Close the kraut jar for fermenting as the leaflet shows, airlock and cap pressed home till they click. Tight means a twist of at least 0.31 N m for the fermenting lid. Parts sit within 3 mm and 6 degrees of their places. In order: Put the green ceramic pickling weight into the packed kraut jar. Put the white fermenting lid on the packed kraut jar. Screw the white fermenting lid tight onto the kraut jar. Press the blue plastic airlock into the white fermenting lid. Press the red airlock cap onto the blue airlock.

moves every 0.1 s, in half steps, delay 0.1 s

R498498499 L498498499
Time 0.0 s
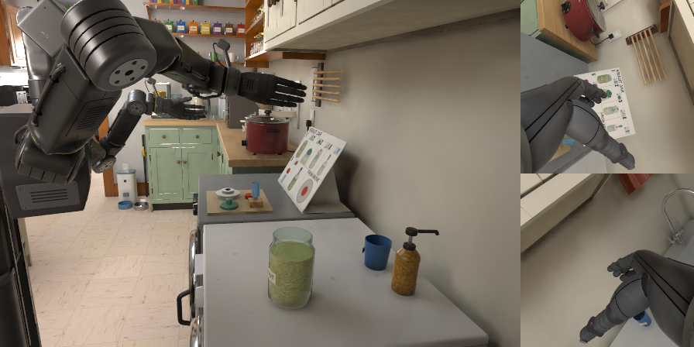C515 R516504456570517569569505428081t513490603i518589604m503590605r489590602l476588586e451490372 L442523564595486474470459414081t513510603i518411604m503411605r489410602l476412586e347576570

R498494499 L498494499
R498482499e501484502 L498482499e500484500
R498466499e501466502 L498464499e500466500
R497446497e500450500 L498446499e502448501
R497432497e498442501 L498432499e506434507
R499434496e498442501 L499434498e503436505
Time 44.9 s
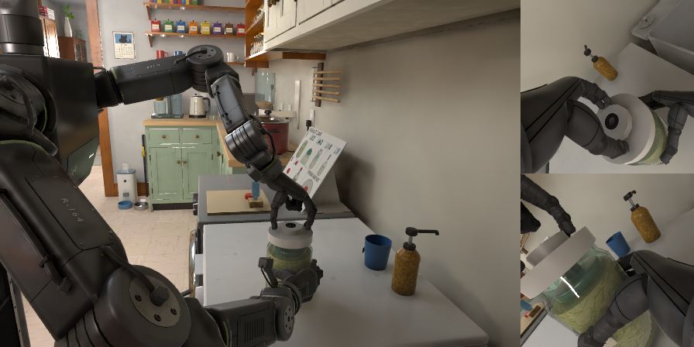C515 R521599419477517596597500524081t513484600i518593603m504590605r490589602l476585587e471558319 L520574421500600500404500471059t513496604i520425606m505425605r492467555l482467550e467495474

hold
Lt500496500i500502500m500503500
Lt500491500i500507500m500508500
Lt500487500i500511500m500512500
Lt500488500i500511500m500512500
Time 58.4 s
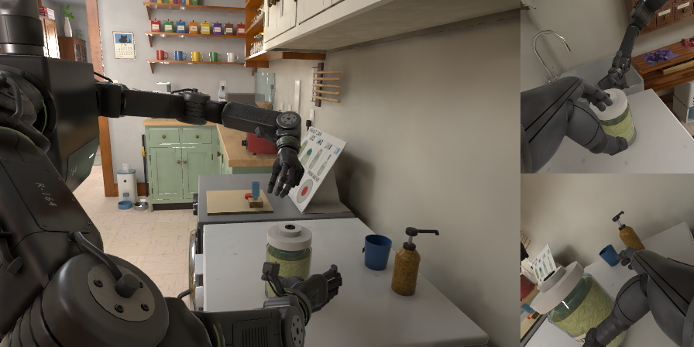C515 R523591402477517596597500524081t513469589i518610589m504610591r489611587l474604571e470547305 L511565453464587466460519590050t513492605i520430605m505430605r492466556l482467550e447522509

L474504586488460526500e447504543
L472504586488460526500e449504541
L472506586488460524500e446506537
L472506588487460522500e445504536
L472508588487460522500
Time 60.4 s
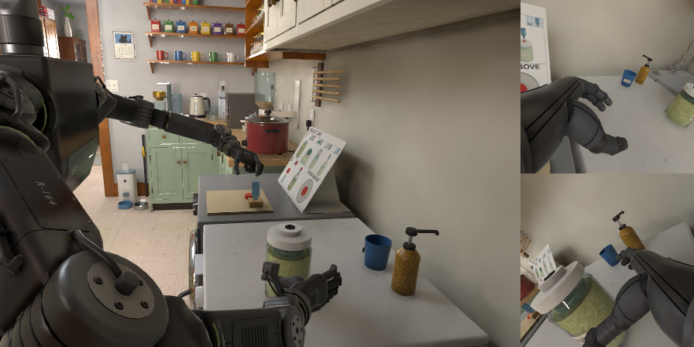C515 R523591402477517596597500524081t513469589i518610589m504610591r489611587l474604571e470547306 L491573522508557418400501491050t513492605i520430605m505430605r492466556l482467550e400528528

L466520588500452500500e454496500
L464520590500450500500e459494501
L466520590500450500500e465496499
L466520588500450500500e466504497
L466522588502450499500e467512494
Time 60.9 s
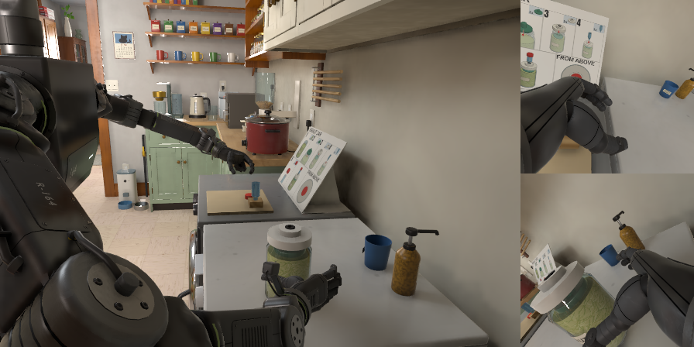C515 R523591402477518596597500524081t513469589i518610589m504610591r489611587l474604571e470547306 L485578543537557426411500455050t513492605i520430605m505430605r492466556l482467550e389527528

L467522586502450499500e469516494
L471522583502450499500e473520493
L478524572500450500500e477522492
L488530557500452500500e483528490
L510538528500452500500e489536489
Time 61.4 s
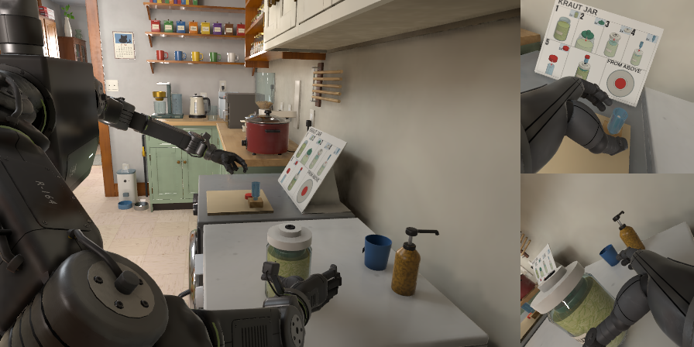C515 R523591402477518596597500524081t513469589i518610589m504610591r489611587l474604571e470547306 L481582559557557441428500430050t513492605i520430605m505430605r492466556l482467550e384529527

L527542501500456500500e500534492
L530532488500468500500e504530493
Le505516497
L508504492
hold
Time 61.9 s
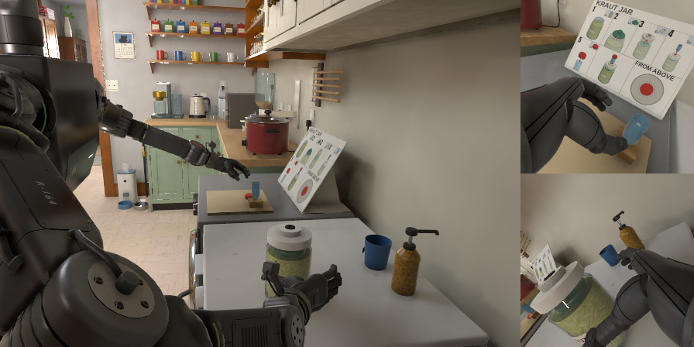C515 R523591402477518596597500524081t513469589i518610589m504610591r489611587l474604571e470547306 L485589563570557458449499414050t513492605i520430605m505430605r492466556l482467550e383535526

hold
hold
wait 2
R499500496 L498498494
hold
hold
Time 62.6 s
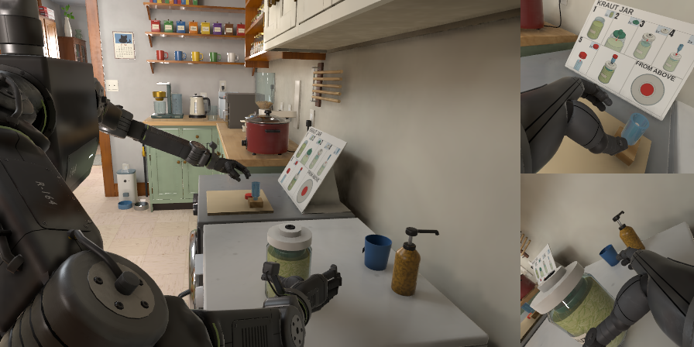C515 R523591402477517596597500524081t513469589i518610589m504610591r489611587l474604571e470547306 L485590562571557459450500413050t513492605i520430605m505430605r492466556l482467550e383535526

hold
hold
L519514487
L537530477
L550538470e540548487
L548536470e540544487
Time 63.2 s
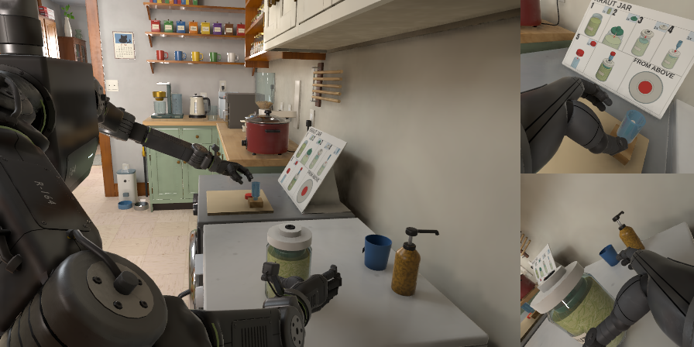C515 R523591402477518596597500524081t513469589i518610589m504610591r489611587l474604571e470547306 L490593560571557459450499414050t513492605i520430605m505430605r492466556l482467550e387539525

L542532472e539536490
R499498496 L537528476
L524520483
hold
L503502495
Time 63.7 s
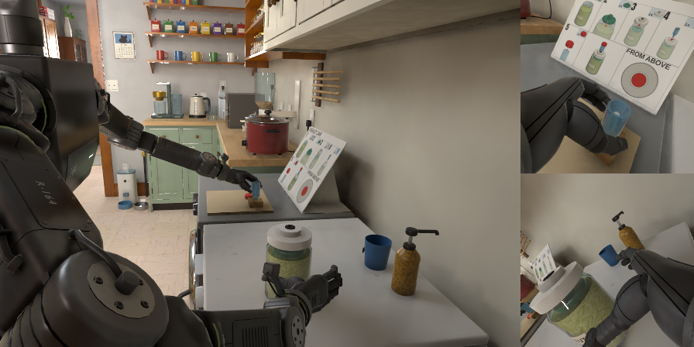C515 R523591402477518596597500524081t513469589i518610589m504610591r489611587l474604571e470547306 L497599556571557459450500414050t513492605i520430605m505430605r492466556l482467550e393545523

Lt500497500i500503500m500503500
Lt500491500i500508500m500508500
Lt500488500i500512500m500512500
Lt500488500i500512500m500512500
Lt500489500i500513500m500512500
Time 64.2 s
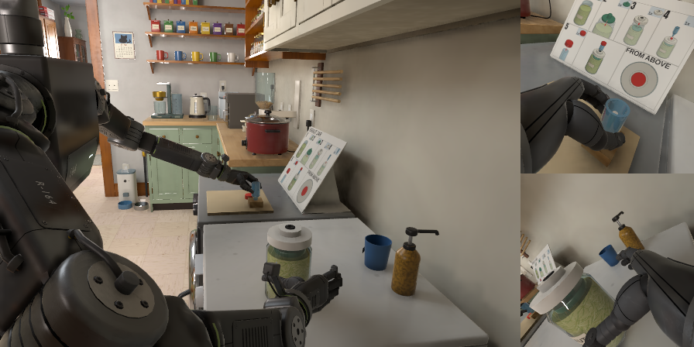C515 R523591402477518596597500524081t513469589i518610589m504610591r489611587l474604571e470547306 L497599556571557459450500414032t513483605i520439606m505439605r492466556l482467550e393544523

Lt500497500i500507500m500505500
Lt500495499i500501499m500501499r500500499l500500499
Lt501489497i499501498m500502498r500500497l500500498
Lt501486496i499502498m500503498l501500498
Lt501488497i499505499l501500498
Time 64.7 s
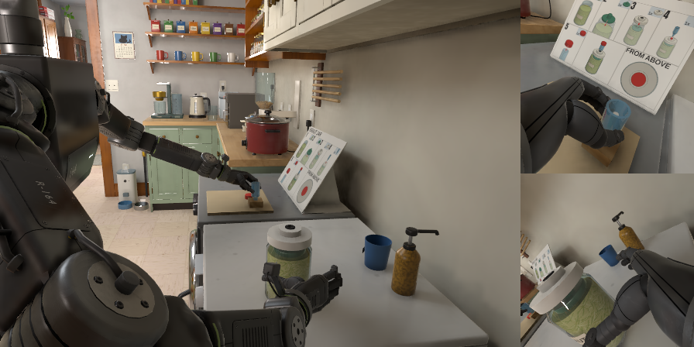C515 R523591402477518596597500524081t513469589i518610589m504610591r489611587l474604571e470547306 L497599556571557459450500414027t513481605i520442605m505441606r492466554l482467549e393544523

Lt500487497i499509498m500508497r500500498l501500498
Lt500488497r500500498
Lr500500498l500500498
hold
Lt501487497m499507498r500500498l500500498
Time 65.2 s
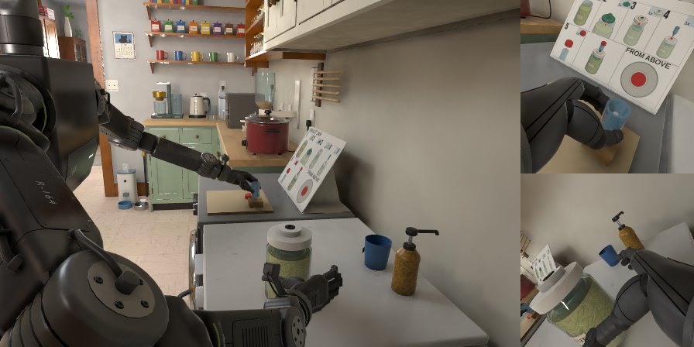C515 R523591402477517596597500524081t513469589i518610589m504610591r489611587l474604571e470547306 L497599556571557459450500413026t513481604i520443605m506442605r492466551l483467546e393544523

hold
L498494499
L498472499t502487497i499507499r499499498l500499499
L499444496
L501414489502508499500
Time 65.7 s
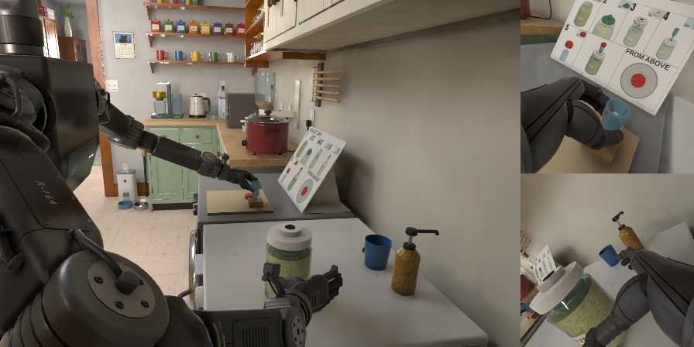C515 R523591402477518596597500524081t513469589i518610589m504610591r489611587l474604571e470547306 L497596556571557459450500413026t513481604i520443606m505442605r492466548l482466544e392541524

L502396477502518499500
L507400448500526500500r500499499l500499499
L512414420500530500500
L519430393498530501500
L521440378500532500500
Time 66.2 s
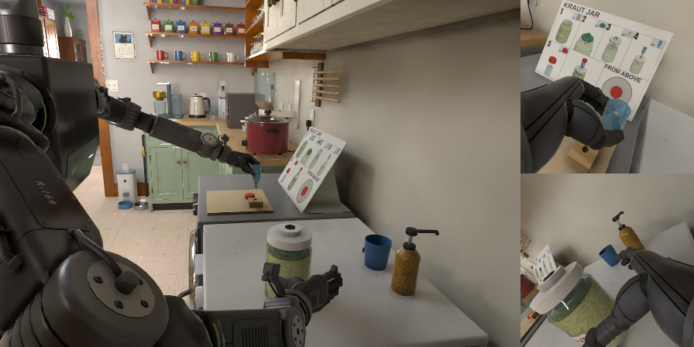C515 R523591402477517596597500524081t513469589i518610589m504610591r489611587l474604571e470547306 L498579547565558450439500421026t514481604i520443606m505442605r491465548l482465543e390529528

L523444370500532500500
L524446365500532500500
L524446365500532500500
L526448365498532499500
L525450363499532498500
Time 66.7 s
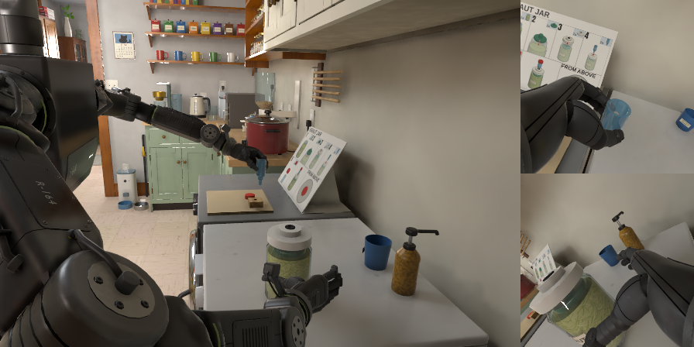C515 R523591402477517596597500524081t513469589i518610589m504610591r489611587l474604571e470547306 L503568519552558437423500437026t514481604i520443606m505442605r492465547l482465543e390522529

L526454360500532500500e531512500
L526456360500532500500e541514499
L524460361500532500500t500487497r500499499
L525462363500532500500
L524466361500532500500
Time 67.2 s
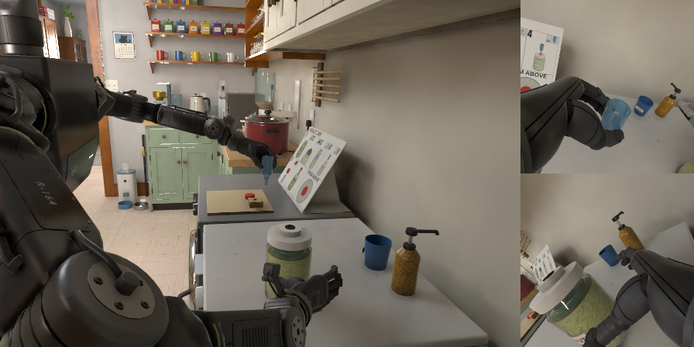C515 R523591402477517596597500524081t513469589i518610589m504610591r489611587l474604571e470547306 L507560494538558428412500453026t513481604i520443606m505442605r492464547l482465543e396524529

L524470361500532500500
L524474361499534498500
L524476361499534498500
L526478360499534498500
L526482358500532500500e596530464
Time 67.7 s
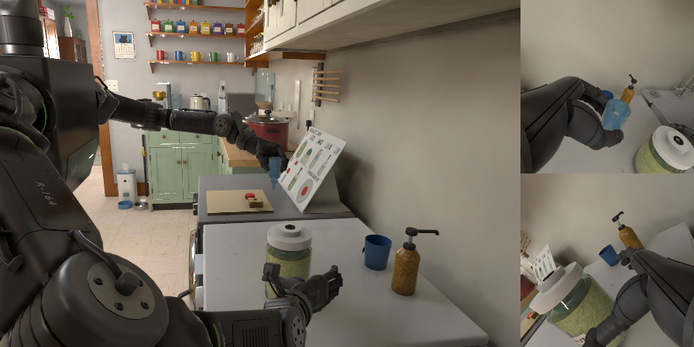C515 R523591402477517596597500524081t513469589i518610589m504610591r489611587l474604571e470547305 L512555466521558421403500474026t513481604i520443606m505442605r492464547l482465543e410530526

L526486358500532500500e600526456
L524486359500532500500e602522450
L524488359500532500500e602524441
L524492365500532500500e599520436
L522502374500532500500e590518434
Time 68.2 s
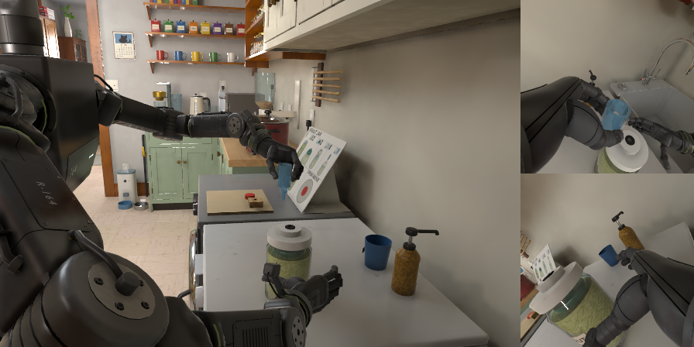C515 R523591401477517596597500524081t513469589i518610589m504610591r489611587l474604571e470547305 L517552435500558418400500499026t513481604i520443606m505442605r492464547l482465543e433537515

L515524403499530498500
L511542433499526498500
L503540466499518498500
hold
L497508497
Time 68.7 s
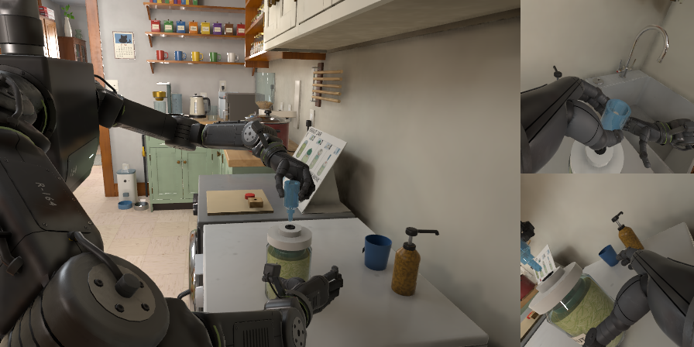C515 R523591401477517596597500524081t513469589i518610589m504610591r489611587l474604571e470547305 L520558421487558419401500516026t513481604i520443606m505442605r492464547l482465543e442541507

hold
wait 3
L499500502
L497500505
hold
L497498503
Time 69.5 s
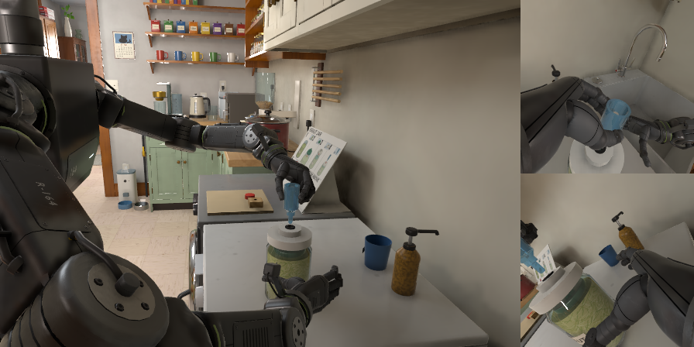C515 R523591401477517596597500524081t513469589i518610589m504610591r489611587l474604571e470547305 L520559422487558419401500516026t513481604i520443606m505442605r492464547l482465543e442541506

hold
hold
L498506501496500501500
L499514502494500502500
L499520502
L497520503
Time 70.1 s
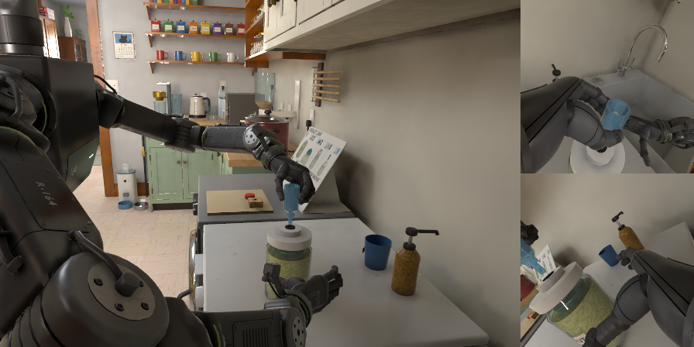C515 R523591401477517596597500524081t513469589i518610589m504610591r489611587l474604571e470547305 L520559422487556419401500516026t513481604i520443606m505442605r492464547l482465543e442542506

L496514501
hold
hold
L498500501
hold
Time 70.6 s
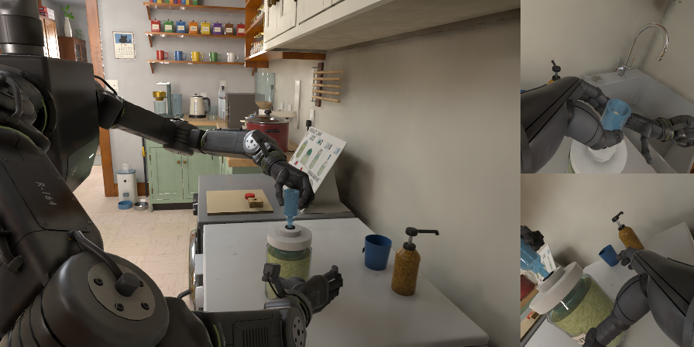C515 R523591401477517596597500524081t513469589i518610589m504610591r489611587l474604571e470547305 L520562422487556418401500516026t513481604i520443606m505442605r492464547l482465543e441544506

hold
L498508501t501480495i499511497m500509498
L498516501t501475493i499513496m500511497
L496522501t501475492m500512496
L496522499t502475492
L496518499i498513496
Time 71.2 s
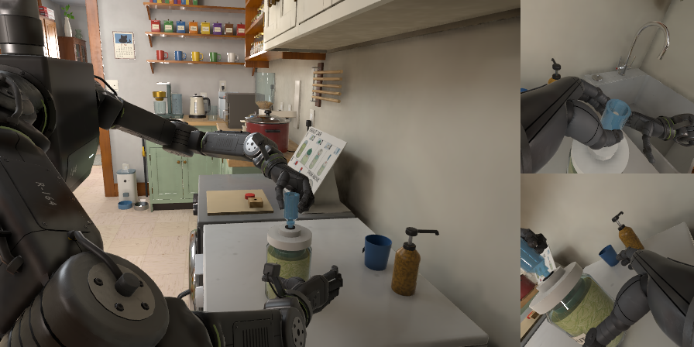C515 R523591401477517596597500524081t513469589i518610589m504610591r489611587l474604571e470547305 L520564422486555418401500516025t512481604i520443606m505442606r492464547l482465543e441545505

L498516499
L498520501
L498522501500500500500
hold
L498518499
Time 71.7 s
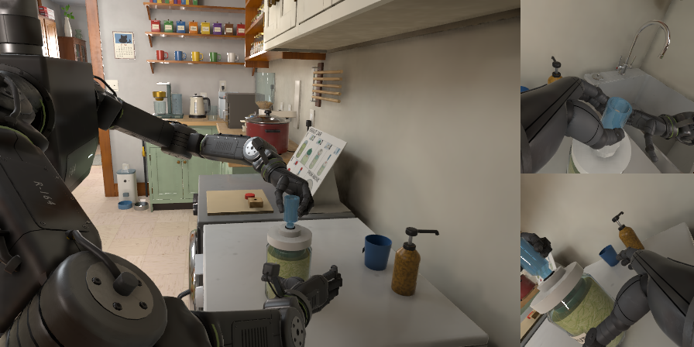C515 R523591401477517596597500524081t513469589i518610589m504610591r489611587l474604571e470547306 L520567422487555418401501516025t515480604i520443606m506442605r492464547l482465543e440546505

hold
hold
hold
L497508497
L497500497
L497494497
